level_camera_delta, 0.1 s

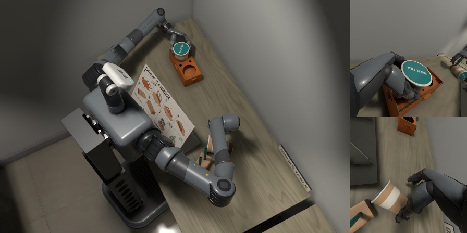R 164 1680 690, -7 93 -36, 11 36 93, 96, tips 17 -12 122, 29 103 125, 6 107 125, -18 107 121. L -36 1692 1210, 14 52 -84, -99 2 -16, 73, tips 18 0 124, 28 -92 125, 6 -88 125, -16 -86 121. Base. Camera 1792, -4 90 43, 100 4 0

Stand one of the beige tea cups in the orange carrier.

R500500501500500500500t500500500i501503499m500500500r500500500 L500504500500500501485t499488501i502504501m499507500r500499500 B500500500
